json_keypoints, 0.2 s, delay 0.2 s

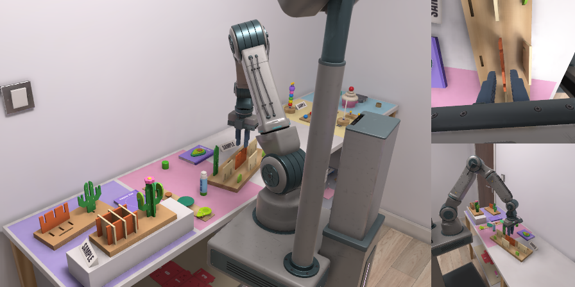R 390 -313 113, 0 0 -100, -99 -12 0, 22. Base. Camera -350 940 831, 51 -74 -45, -82 -58 2
{"arm": {"points": [390.9, -313.1, 233.2, 411.2, -310.8, 113.1, 369.5, -315.7, 113.3]}, "base": [0.0, 0.0, 0.000]}

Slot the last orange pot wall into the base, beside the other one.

{"arm": {"points": [389.9, -314.0, 222.0, 410.3, -311.5, 101.9, 368.6, -316.7, 102.0]}}
